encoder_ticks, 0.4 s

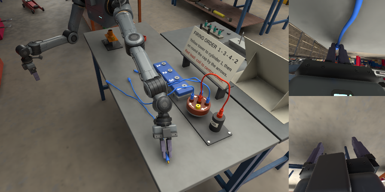R joints 26 -3 -6 73 2 -100 5, 576 -188 672, 0 0 -100, 0 -100 0, 94. L joints 70 56 102 16 36 -17 -97, 400 976 827, 41 58 -71, -82 57 0, 14. Torso joints 298. Base. Camera 745 1220 1553, -49 -54 -69, -74 67 0
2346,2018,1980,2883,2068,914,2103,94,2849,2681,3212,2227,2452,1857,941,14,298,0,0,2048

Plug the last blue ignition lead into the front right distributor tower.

2345,2018,1980,2882,2067,916,2103,94,2949,2651,3157,2394,2527,1811,941,0,300,0,0,2048
